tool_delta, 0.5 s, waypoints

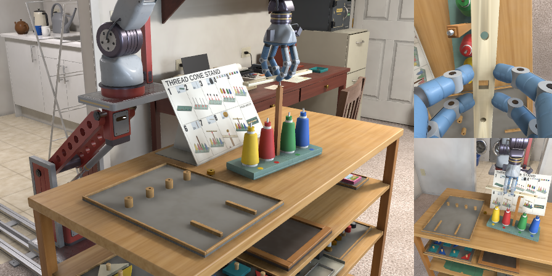R 211 259 1352, 0 100 -1, 67 0 -74, 18, tips 18 -16 145, 18 18 145, -18 17 146, -18 -17 146. Base. Camera 564, 0 32 95, 100 0 0

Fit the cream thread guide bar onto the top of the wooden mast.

R517490509501501502485t500519491i500473487m500468483r500532483 B500500500
